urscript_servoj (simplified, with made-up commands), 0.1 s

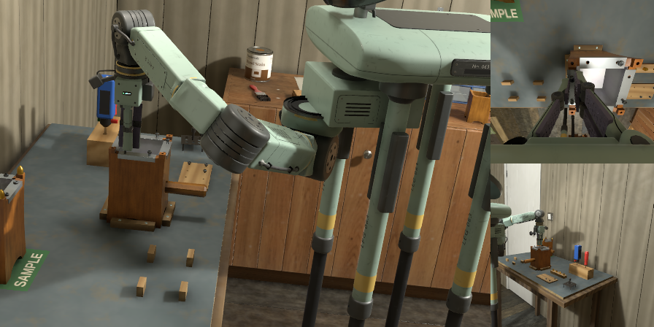R joints -53 108 63 113 62 106 -53, 608 -56 212, 0 0 -100, -26 -97 0, 8. Torso joints 618. Base. Camera 743 1423 816, -24 -89 -39, -97 21 10
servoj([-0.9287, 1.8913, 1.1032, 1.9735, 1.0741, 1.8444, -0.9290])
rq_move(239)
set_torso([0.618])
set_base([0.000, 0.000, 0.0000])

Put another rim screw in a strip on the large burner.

servoj([-0.9297, 1.8874, 1.1076, 1.9791, 1.0784, 1.8399, -0.9308])
rq_move(255)
